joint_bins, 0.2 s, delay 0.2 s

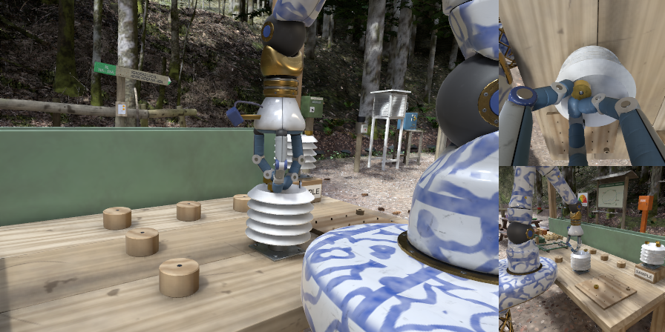R joints -32 8 -26 132 5 41 34, 371 34 137, 0 0 -100, 84 -54 0, 13, tips 0 -18 146, -7 8 136, -13 -2 143. Torso joints 521. Camera -109 438 266, 80 -57 -16, -58 -82 4

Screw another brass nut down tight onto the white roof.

128 127 128 129 128 128 128 26 128 125 129 128 129 128 126 128 129 128
